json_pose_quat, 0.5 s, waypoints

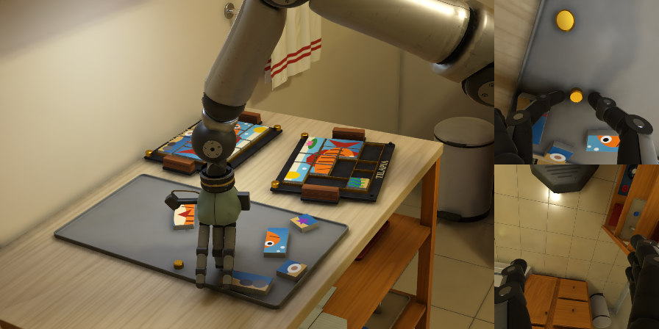R 404 71 1057, 0 0 -100, 0 100 0, 126, tips 0 -75 145, 23 74 147, 0 74 147, -23 74 147. L 47 686 872, 1 -1 -100, 99 14 0, 28, tips 0 24 145, 23 -102 129, 0 -22 146, -23 -100 131. Base. Camera -1029 272 1632, 85 28 -45, 29 -96 -6
{"right": {"position": [0.404, 0.071, 1.057], "rotation": [0.001, 0.000, -1.000, 0.001], "gripper": 0.126, "thumb": [0.000, -0.075, 0.145], "index": [0.023, 0.074, 0.147], "middle": [0.000, 0.074, 0.147], "ring": [-0.023, 0.074, 0.147]}, "left": {"position": [0.047, 0.686, 0.872], "rotation": [0.004, 0.657, 0.754, -0.001], "gripper": 0.028, "thumb": [0.000, 0.024, 0.145], "index": [0.023, -0.102, 0.129], "middle": [0.000, -0.022, 0.146], "ring": [-0.023, -0.100, 0.131]}, "base": [0.000, 0.000, 0.000]}

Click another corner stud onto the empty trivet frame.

{"right": {"position": [0.404, 0.073, 1.057]}, "left": {"position": [0.047, 0.687, 0.873], "rotation": [0.004, 0.657, 0.754, -0.003], "gripper": 0.000, "thumb": [0.000, 0.014, 0.145], "index": [0.023, -0.101, 0.129], "middle": [0.000, -0.012, 0.146], "ring": [-0.023, -0.102, 0.130]}}
